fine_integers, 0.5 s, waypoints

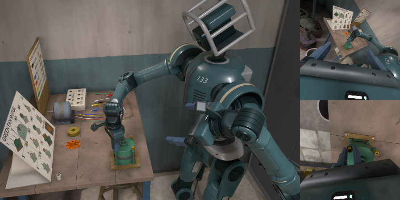R 456 -79 111, 0 0 -100, 17 -98 0, 18. L 346 343 505, 39 -81 -43, -72 -56 40, 110. Base. Camera 653 940 973, -29 -81 -51, -94 34 0
45608,-7884,11054,-31279,-2728,-62,1804,34631,34290,50522,20423,-6981,9611,11000,0,0,0

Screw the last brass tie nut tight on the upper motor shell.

45600,-7894,11024,-25233,-18753,-61,1804,34604,34305,50543,20423,-6980,9610,11000,-5,-5,0
